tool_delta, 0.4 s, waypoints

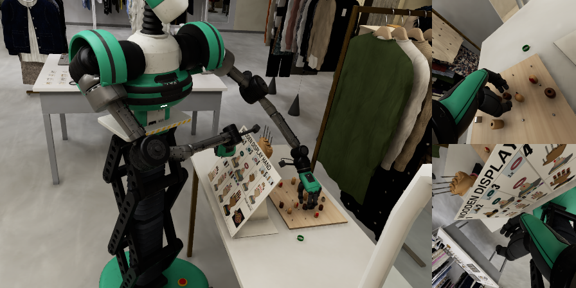R 96 677 1274, -32 12 94, 29 96 -2, 28, tips 15 25 124, 21 69 125, 4 68 125, -12 69 122, -28 71 109. L 468 901 1179, 4 100 -4, -45 5 89, 28, tips 15 -25 124, 24 -68 125, 6 -68 126, -10 -40 66, -21 -39 60. Base. Camera 937, 5 48 88, 100 -10 0

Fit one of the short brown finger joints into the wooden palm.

R500500500500500500501t500500500m500500500r500500500l500500500 L500500505500500500494t500496500i499504500m500506499l500500500 B500500500
